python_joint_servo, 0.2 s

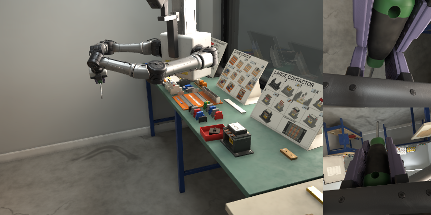R joints 93 52 -83 108 98 -51 -5, 562 -153 282, 37 63 -68, -87 50 0, 31. L joints 87 -1 -70 54 109 -88 -63, 577 -126 262, -30 -52 -80, -87 49 0, 30. Torso joints 316. Base. Camera 1306 1353 763, -57 -72 -40, -76 64 -7
right.servo_j([1.620, 0.914, -1.447, 1.883, 1.714, -0.895, -0.090])
right.gripper.move(0.031)
left.servo_j([1.523, -0.016, -1.222, 0.947, 1.909, -1.543, -1.095])
left.gripper.move(0.030)
torso.move(0.316)
base.move(0.000, 0.000, 0.000)

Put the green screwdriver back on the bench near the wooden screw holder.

right.servo_j([1.631, 0.913, -1.443, 1.881, 1.724, -0.904, -0.089])
right.gripper.move(0.000)
left.servo_j([1.535, -0.015, -1.225, 0.947, 1.919, -1.545, -1.091])
left.gripper.move(0.001)
torso.move(0.292)
